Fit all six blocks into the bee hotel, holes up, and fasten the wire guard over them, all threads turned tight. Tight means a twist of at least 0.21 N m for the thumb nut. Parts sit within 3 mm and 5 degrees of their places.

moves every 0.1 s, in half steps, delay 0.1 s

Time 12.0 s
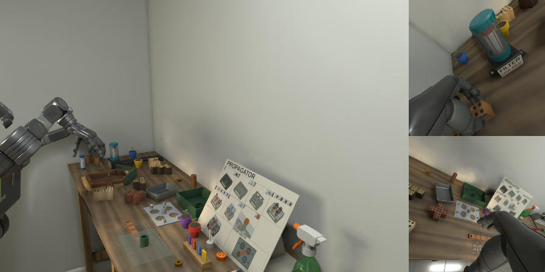C514 R379608598500600500600500509096t515488623i521606624m504606625r487607622l472604602e354576517 L330667772500600500413500451024t515474624i524436626m506435625r490459565l479461559e248634715

L501494498r500500497l501500497
L499488497
L499480497r499500497l501499498
L499474497r499500497l500500498
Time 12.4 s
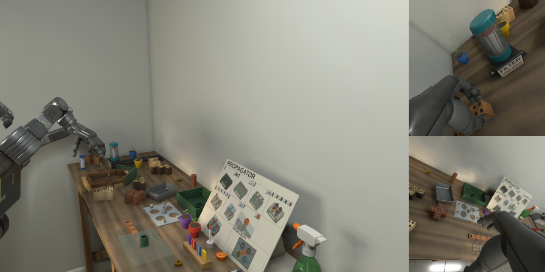C514 R379608598500600500600500509096t515488623i521606624m504606625r487607622l472604602e354576517 L330667772500600500413500451023t515474624i524436626m507435625r491459561l479461555e248634715

L501472498
L501476498r500499497l500500498
L501484498
hold
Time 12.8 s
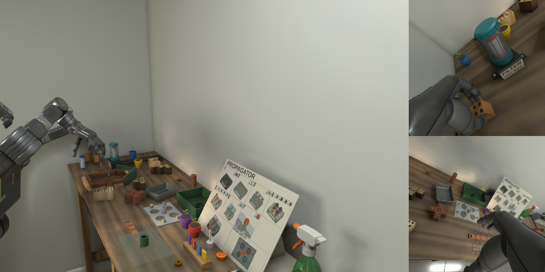C514 R379608598500600500600500509096t515488623i521606624m504606625r487607622l472604602e354576517 L330663772500600500413500451023t515474624i524436626m507435625r490459558l479461553e248633716

Lr500499499l500499499
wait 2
L500474496t504473491r500499499l500499499
L501448489500502500500
L504418468502512501500
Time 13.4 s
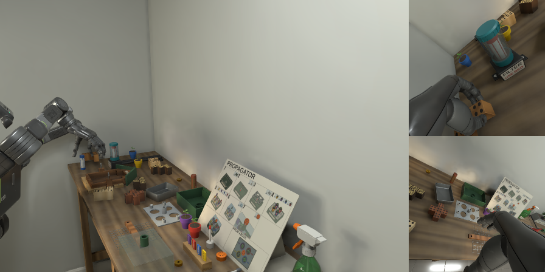C514 R379608598500600500600500509096t515488623i521606624m504606625r487607622l472604602e354576517 L330660772500600500413500451023t515474624i524436626m507435625r490458556l478459551e249632716

L502404442502524501500e511500506
L497410408502536501500
L493430383500544500500
L489456367501550503500
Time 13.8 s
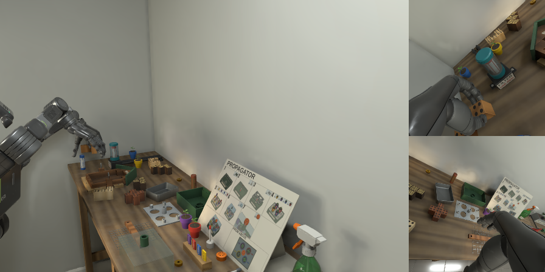C514 R380608598500600500600500509096t515488623i521606624m504606625r487607622l472604602e354576517 L330645762500600501407501463023t515474624i524436626m507435625r490457556l478459551e250632717

L489472365502554501500e482518488
L495484361502560501500
L503494363500564500500
L520498365499566502500
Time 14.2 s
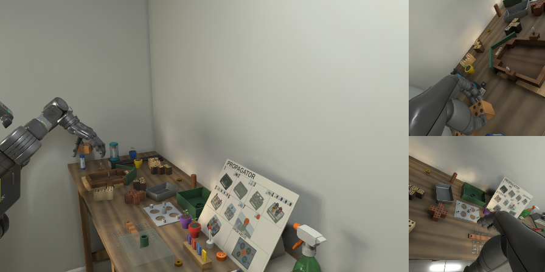C514 R379608598500600500600500509096t515488623i521606624m504606625r487607622l472604602e354576517 L329639733500600503400500503023t515474624i524436626m507435625r490457556l478459551e246635715

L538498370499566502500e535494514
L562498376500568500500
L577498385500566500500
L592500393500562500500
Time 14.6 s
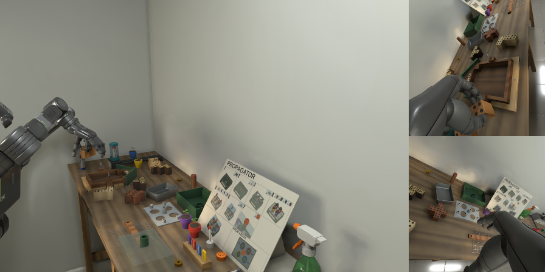C514 R379608598500600500600500509096t515488623i521606624m504606625r487607622l472604602e354576518 L335638712501600503408499540023t515474624i524436626m507435625r490457556l478459551e252634717

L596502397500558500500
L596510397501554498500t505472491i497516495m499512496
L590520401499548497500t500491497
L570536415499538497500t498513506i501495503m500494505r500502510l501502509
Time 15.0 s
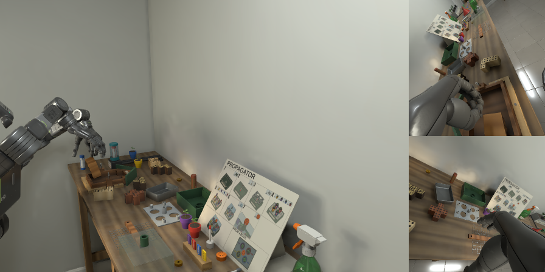C514 R380608598500600500600500509096t515488623i521606624m504606625r487607622l472604602e354576518 L355640690502600504435499576000t517454619i523445623m506446621r490457556l478459551e276623722

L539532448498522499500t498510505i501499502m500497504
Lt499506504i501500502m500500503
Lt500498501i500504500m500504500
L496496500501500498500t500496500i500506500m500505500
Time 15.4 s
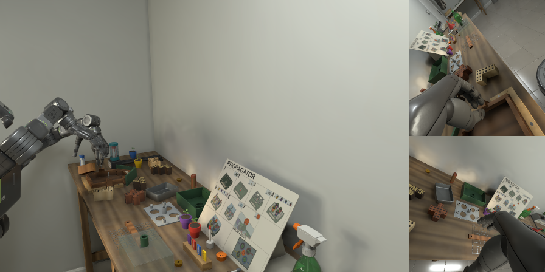C514 R380609598500600500600500509096t515488623i521606624m504606625r487607622l472604602e354576518 L363645681503600503446499584005t515463624i524443626m506443625r490459565l479461559e282621722

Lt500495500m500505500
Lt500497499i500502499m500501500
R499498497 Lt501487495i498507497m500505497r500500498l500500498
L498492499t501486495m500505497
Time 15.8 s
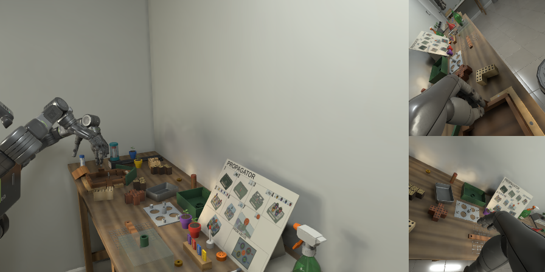C514 R380608598500600500600500509096t515488623i521606624m504606625r487607622l472604602e354576518 L362645681503600503446499584000t515458624i524448625m506448625r490459566l479461560e281622722

L496472500t500501499i500495500m500494500
L487452511500492500500t500523502i503478502m501482501r500500501l500500501
L459446542500472500500t500534501i501469501m501471501r500500502
L434454573499450502500t500530501i500478500m500475501
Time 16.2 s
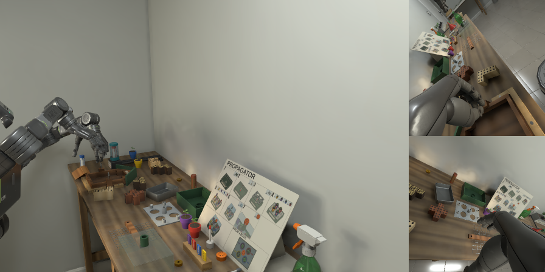C514 R380608598500600500600500509096t515488623i521606624m504606625r487607622l472604602e354576518 L361639683503600503443499582017t515468625i525435627m507436625r490459565l479461559e279621722

L416470593497432501500i498486499m499484500
L415480595497422501500i499494499
L416486593497418501500e406540481
L417488592499416502500e417538476
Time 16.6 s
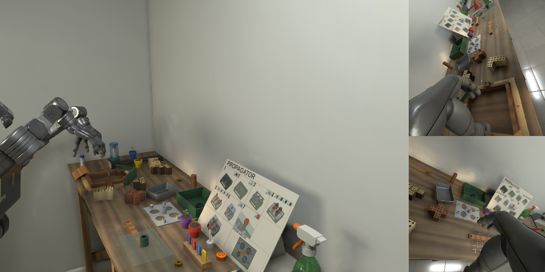C514 R379608599500600500600500509096t515488623i521606624m504606625r487607622l472604602e354576518 L346634701501600502413500549060t515491625i524416626m506415626r490459566l479461559e260629720

L416488593499416502500e426536474
L419488593499422502500e436530475
L424488586497434501500e449522477
L434490576500446500500e460516481
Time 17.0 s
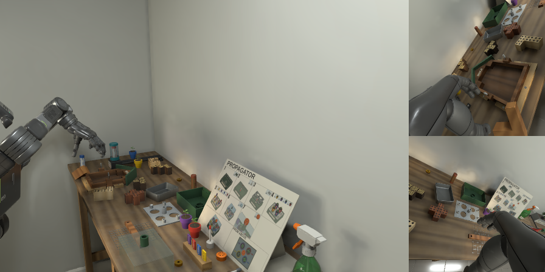C514 R379608598500600500600500509096t515488623i521606624m504606625r487607622l472604602e354576518 L330632719500600501400500497061t515491625i524415625m506415625r490459566l479461559e247635715

L452492556500464500500
L468494535502480501500
L487494516
L496496503501498503500
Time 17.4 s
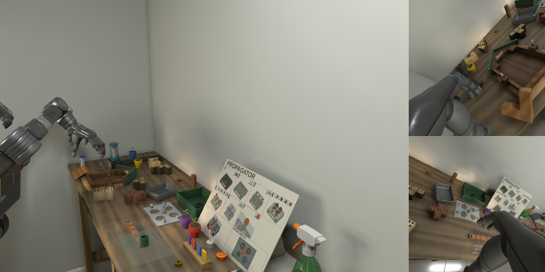C514 R379608598500600500600500509096t515488623i521606624m504606625r487607622l472604602e354576518 L321631729501600500403501475061t515491625i524415625m506415625r490459566l479461559e243636713

L501498498
L502498496500500500500
L501498498
hold
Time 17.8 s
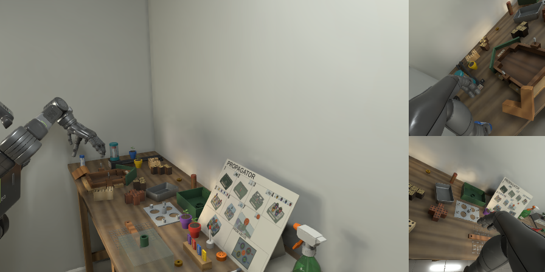C514 R379608598500600500600500509096t515488623i521606624m504606625r487607622l472604602e354576518 L321631729500600500403500474061t515491625i524415625m506415625r490459566l479461559e243636713

Lt500498500i500501500m500501500
L505502487504494502500t500494500i500505500m500505500
L512510473510486503500
L526520451522470510500t500496500i500505500m500505500
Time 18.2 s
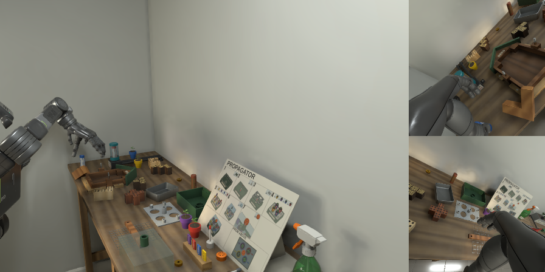C514 R379608598500600500600500509096t515488623i521606624m504606625r487607622l472604602e354576518 L321631728499600501404500472055t515488625i524418626m506418626r490459566l479461559e243636713

L536528433533454515500t500496500i500505500m500505500
L535524439531456514500e541470524
L523514462520470509500t500496499m500503499
L512506482509484505500t500501500m500501500
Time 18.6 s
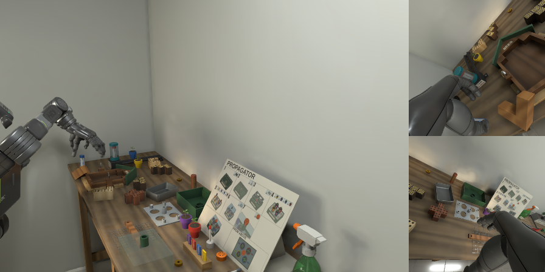C514 R379608598500600500600500509096t515488623i521606624m504606625r487607622l472604602e354576518 L326636719490598517413499450045t515484625i524423626m506423626r490459566l479461559e247631715

L505506487506488506500t500497500i500503500m500502500
L505504487506488506500t499500500i500501500m500500501
L506502485506488506500t500499500
L508502484506488506500t500501500i500499500
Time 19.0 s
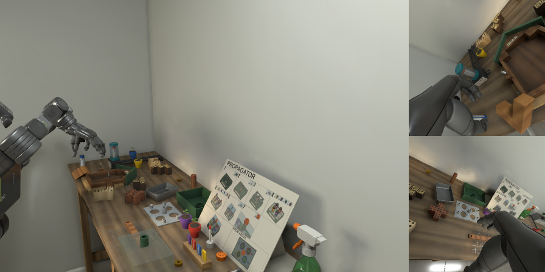C514 R379608598500600500600500509096t515488623i521606624m504606625r487607622l472604602e354576518 L327638716484596521420499441041t515481624i524425626m506424626r490459566l479461559e253628718

L508504484508490506500m500500499
L508504486508490506500
L507504488507488504500
L505504487507486504500e520474504
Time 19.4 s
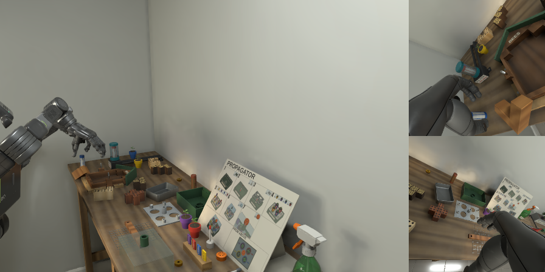C514 R379608598500600500600500509096t515488623i521606624m504606625r487607622l472604602e354576518 L329639714478595525424499435042t515482624i524425626m506424625r490459566l479461559e259626720

L508504486508488506500e516462504
L506504485506490506500e512452499
L508506486505490507500e513454500
L507504488504490505500e513454498
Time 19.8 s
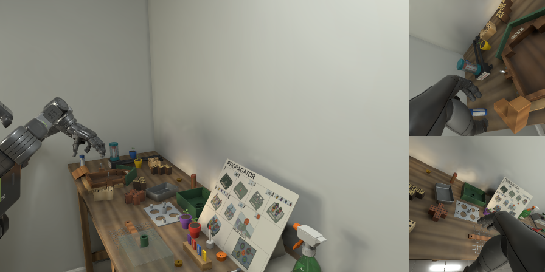C514 R379609598500600500600500509096t515488623i521606624m504606625r487607622l472604602e354576518 L330640712473593527429500429042t515482624i524425626m506424625r490459566l479461559e263618720

L507506488503490506500e517456498
L505506487504490505500e518456496
L505508487505490507500e522456496
L507506488506490506500e523456494
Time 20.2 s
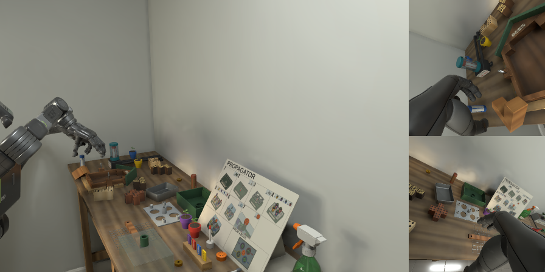C514 R379608598500600500600500509096t515488623i521606624m504606625r487607622l472604602e354576518 L331641710468591527434500425042t515482624i524425626m506424625r490459566l479461559e265612720

L507506488505490507500e526456494
L507504488504490505500e525458491
L507504488504490505500
L508506486504490505500
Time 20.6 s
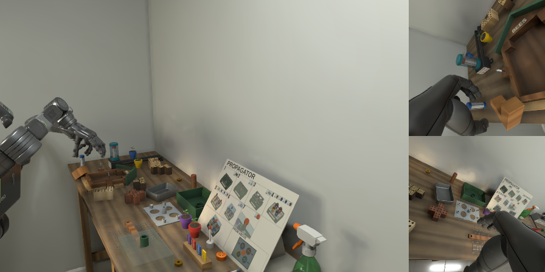C514 R380608598500600500600500509096t515488623i521606624m504606625r487607622l472604602e354576518 L332642708463588528439500421042t515482624i524425626m506424625r490459566l479461559e270603719

L508506486505490507500
L508506486503490506500
L508514484505488507500e539442478
L511536479506482510500e564420462
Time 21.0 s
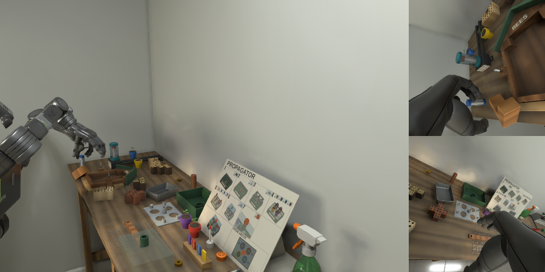C514 R380608598500600500600500509096t515488623i521606624m504606625r487607622l472604602e354576518 L334644705457586528445500416042t515482624i524425626m506424625r490459566l479461559e278592715

L512552477508482511500e581414450
L508552484505488507500e566438458
L502534492e532466474
L496516498e508486489
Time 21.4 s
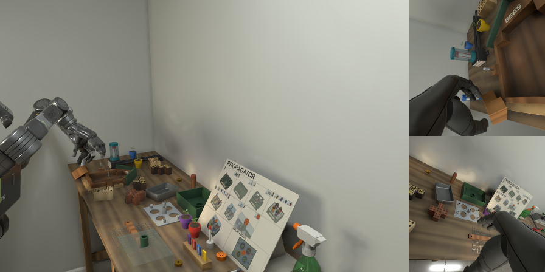C514 R380608598500600500600500509096t515488623i521606624m504606625r487607622l472604602e354576518 L336653702449581527454501411043t515482624i524425626m506424625r490459566l479461559e291579707

hold
hold
hold
L495506502e497494496
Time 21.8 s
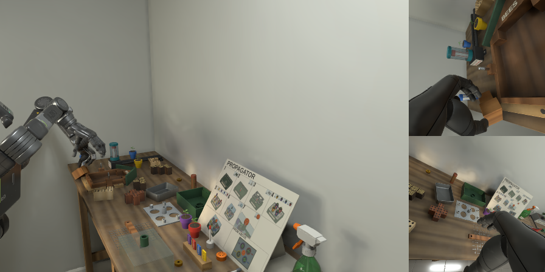C514 R379608598500600500600500509096t515488623i521606624m504606625r487607622l472604602e354576518 L335655702449582527454500411043t515482624i524425626m506424625r490459566l479461559e291578707

L486518504e498488492
L480526507e495494497
L479528509500502500500e490506506
L482524508
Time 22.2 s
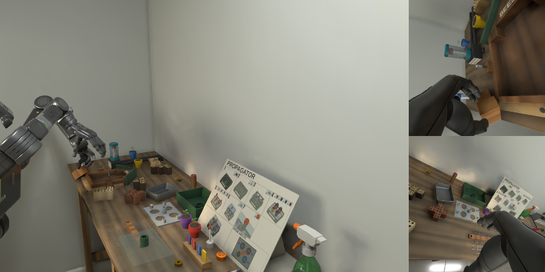C514 R380608598500600500600500509096t515488623i521606624m504606625r487607622l472604602e354576518 L334658703449582527453500411043t515482624i524425626m506424625r490459566l479461559e290577706

L483522507
L484520505
L484522505
L484520505
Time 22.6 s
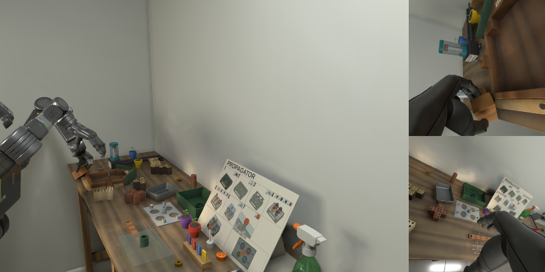C514 R380608598500600500600500509096t515488623i521606624m504606625r487607622l472604602e354576518 L330663705449582527453500412043t515482624i524425626m506424625r490459566l479461559e289579708

L486518504t500497500i500503500m500502500
L489512503t500495500i500505500m500504500
L493508501t500495500i500506500m500504500
Lt500496500i500506500m500504500
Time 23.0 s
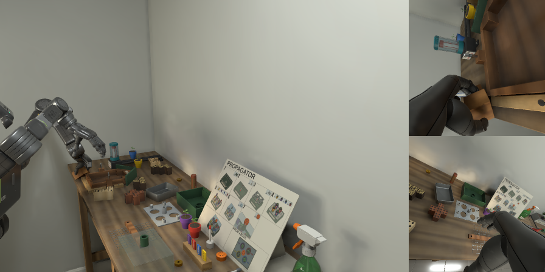C514 R380608598500600500600500509096t515488623i521606624m504606625r487607622l472604602e354576518 L328667706449582527453500412036t515479624i524428626m506427625r490459566l479461559e288582710

L498498499t500496500i500506500m500504500
Lt500496500i500506500m500504500
Lt500496500i500506500m500504501
Lt500501500i500501500m500504501
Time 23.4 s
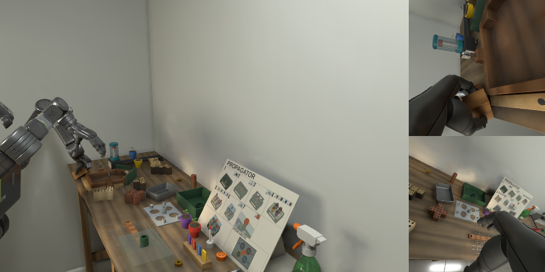C514 R380608598500600500600500509096t515488623i521606624m504606625r487607622l472604602e354576518 L328667707449582527453500412028t515476625i524434626m506431625r490459566l479461559e288582710

Lm500505500
Lm500506499
Lt500492499i499505499m500502499
Lt501484497i499509498m500504498r500500498l500500498
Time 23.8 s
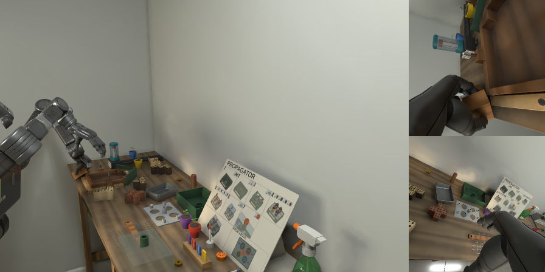C514 R380608598500600500600500509096t515488623i521606624m504606625r487607622l472604602e354576518 L328667707449582527453500412027t515478625i524435626m506436626r490459566l479461559e288582710

L499492497t502477494i498511497m500507497r500500497
L499480497t502477493i498512496m500509496l501500497
L501464503497498494500m499510496r500500497
L501450512491496484500i498513496r500500497l501499498
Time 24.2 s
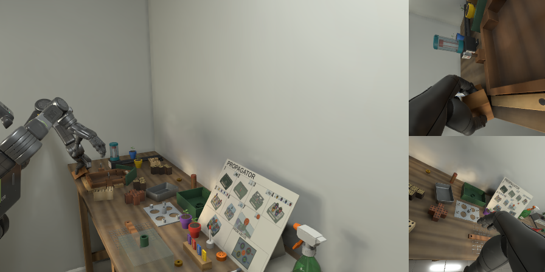C514 R380608598500600500600500509096t515488623i521606624m504606625r487607622l472604602e354576518 L328666707449582527453500412024t515474624i524436626m507435625r490459563l479461557e287581709

L502450522485492469500l500499498
L503462529481490458500r500500497l500500498
L504476534478488452500l500500498
L506484535478488447500r500499497l500499498
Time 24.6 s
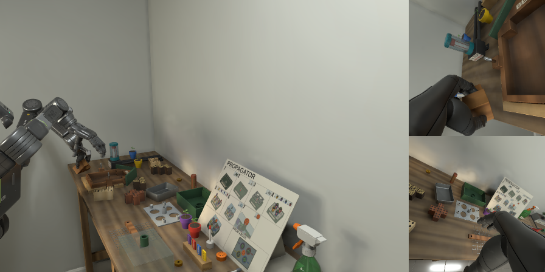C514 R379608598500600500600500509096t515488623i521606624m504606625r487607622l472604602e354576518 L329658711467593515458500409023t515474624i524436626m506436625r490459560l479460554e264583709

L506490535478486447500
L505494532481486447500
L504498534481486447500r499499498l500499498
L504504534484486446500
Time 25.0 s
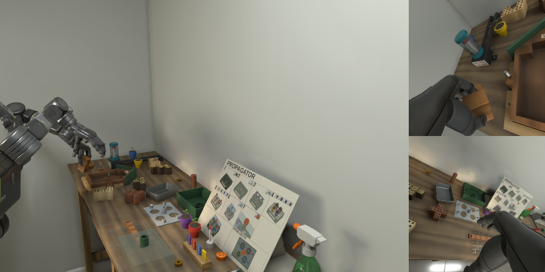C514 R379608598500600500600500509096t515488623i521606624m504606625r487607622l472604602e354576518 L332657717502600499466500406023t515474624i524436626m506436625r490459557l479459552e245587704

L504512531485488451500
L505520525489490458500
L503524515493494471500
L503524506
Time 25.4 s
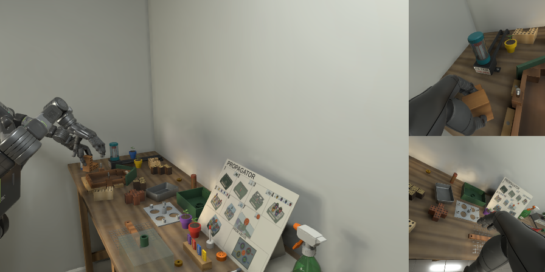C514 R379608598500600500600500509096t515488623i521606624m504606625r487607622l472604602e354576518 L333660723530595491473500404023t515474624i524436626m506436625r490458556l478458551e236591701

L502516501
hold
hold
hold
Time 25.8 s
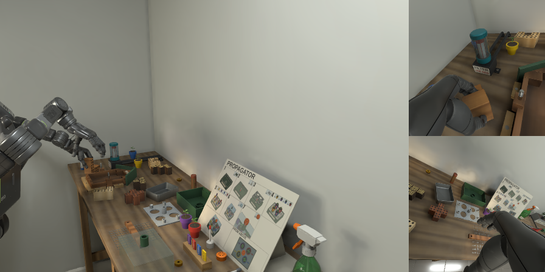C514 R379608598500600500600500509096t515488623i521606624m504606625r487607622l472604602e354576518 L334663724536593490474500403023t515474624i524436626m506436625r490458556l478458551e235594702

L499500497
L499504497
L499508497
L501510498
L501510498
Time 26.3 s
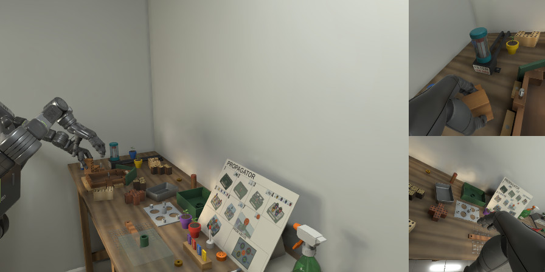C514 R379608598500600500600500509096t515488623i521606624m504606625r487607622l472604602e354576518 L334665724536593490474500403023t515474624i524436626m506436625r490458556l478458551e236594702

L501510498
L499508497
hold
L499500497500498500500
